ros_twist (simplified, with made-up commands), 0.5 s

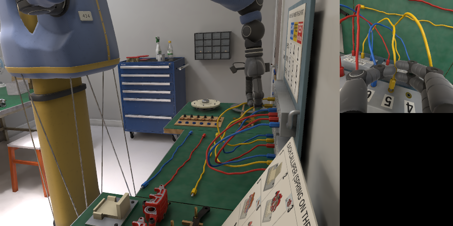R 904 -78 220, 10 -10 -99, -30 95 -13, 0, tips 0 -13 159, 15 7 160, -15 8 160. Base. Camera 1048 -1067 499, -42 86 -29, 90 43 -5

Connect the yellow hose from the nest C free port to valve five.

twist: {linear: {x: 0.020, y: 0.004, z: -0.001}, angular: {x: 0.00, y: 0.00, z: 0.00}}
gripper: {position: 0.000}
thumb: {thumb_x: 0.000, thumb_y: 0.000, thumb_z: 0.000}
index: {index_x: 0.000, index_y: 0.000, index_z: 0.000}
middle: {middle_x: 0.000, middle_y: 0.000, middle_z: 0.000}
cmd_vel: {linear: {x: 0.000, y: 0.000}, angular: {z: 0.000}}
